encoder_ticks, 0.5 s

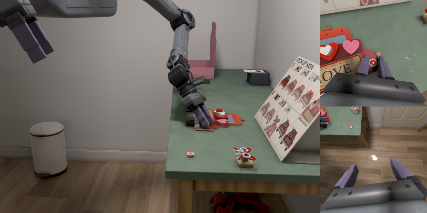R joints 44 111 -45 133 -54 16 -99, 353 -401 361, 32 30 -90, 70 -71 1, 94. L joints 27 56 -85 109 13 -53 -101, 421 248 28, 63 2 -78, 4 -100 0, 27. Torso joints 689. Camera 953 -817 456, -55 78 -30, 82 58 0
2550,3307,1535,3563,1431,2231,921,94,2353,2687,1085,3292,2191,1443,895,27,689

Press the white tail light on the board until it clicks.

2550,3307,1535,3563,1431,2231,921,94,2353,2689,1088,3295,2186,1441,897,12,688
